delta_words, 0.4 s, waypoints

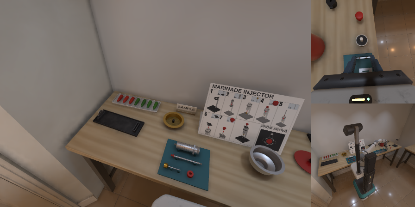R 1013 607 -33, 41 90 -15, -34 0 -94, 44. Base. Head 16 43. Camera 693, 0 68 73, 100 0 0

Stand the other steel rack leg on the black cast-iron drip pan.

R down 28 away 1 tipaway 0 B500500500
